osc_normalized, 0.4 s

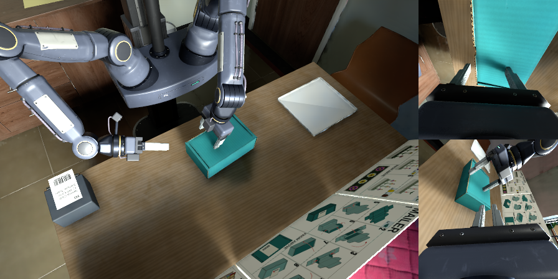R 448 -210 148, 36 89 -30, 54 6 84, 15. L 456 -44 92, -15 -19 -97, 99 5 -16, 80. Base. Camera 865 -319 847, -44 30 -85, 53 85 2

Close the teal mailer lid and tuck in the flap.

[-0.176, -0.361, -0.001, -0.042, -0.096, -0.145, 0.45, 0.042, 0.074, 0.279, 0.049, -0.009, 0.133, 0.28, 0.000, 0.000, 0.000]
